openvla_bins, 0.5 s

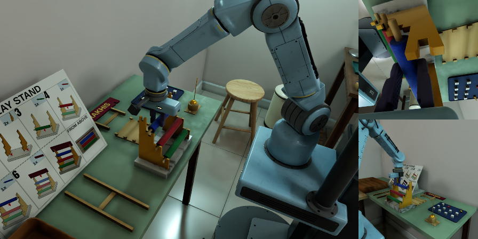R -79 1 892, -9 79 60, -90 -33 29, 22. Base. Camera 711, 9 -79 -61

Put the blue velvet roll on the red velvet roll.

127 136 135 128 128 128 0 128 128 128
